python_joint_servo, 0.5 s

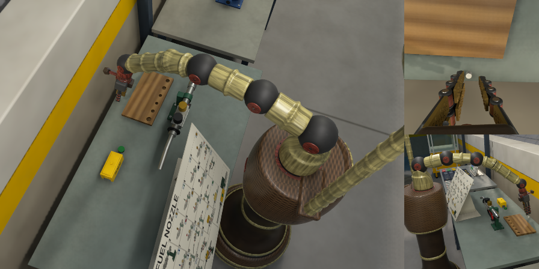R joints 18 81 5 43 7 39 157, 859 -242 68, 23 0 -97, 0 100 0, 28. Torso joints 425. Base. Camera 381 625 1556, 2 -46 -89, -97 -23 9
arm.servo_j([0.308, 1.408, 0.081, 0.753, 0.114, 0.679, 2.748])
arm.gripper.move(0.028)
torso.move(0.425)
base.move(0.000, 0.000, 0.000)

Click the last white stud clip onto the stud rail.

arm.servo_j([0.315, 1.448, 0.073, 0.719, 0.116, 0.682, 2.740])
